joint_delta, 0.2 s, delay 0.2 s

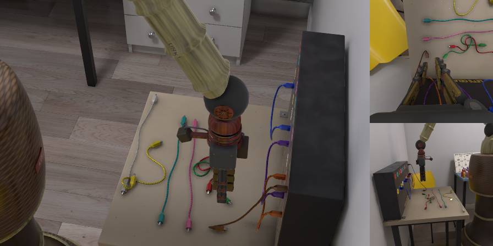R joints 6 31 35 83 0 30 -2, 625 -62 888, 2 -1 -100, 6 100 0, 22. Torso joints 324. Camera 603 -798 1878, -5 68 -73, 100 7 -1

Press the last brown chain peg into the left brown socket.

R509584522453506438480500
